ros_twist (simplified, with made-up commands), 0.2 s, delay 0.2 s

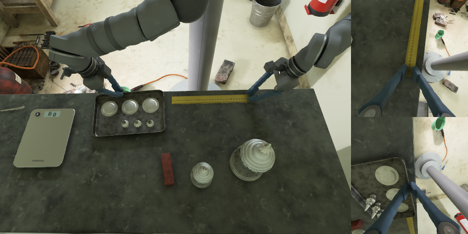R 382 -411 898, -7 25 -97, -99 7 9, 2. L 467 81 880, -6 -47 -88, -99 13 0, 12. Camera 828 -228 1523, -44 2 -90, 14 99 -4

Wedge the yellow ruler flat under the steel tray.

right_twist: {linear: {x: -0.003, y: 0.001, z: 0.001}, angular: {x: 0.03, y: 0.03, z: 0.00}}
right_gripper: {position: 0.000}
left_twist: {linear: {x: -0.025, y: -0.186, z: 0.000}, angular: {x: 0.00, y: 0.00, z: 0.00}}
left_gripper: {position: 0.012}
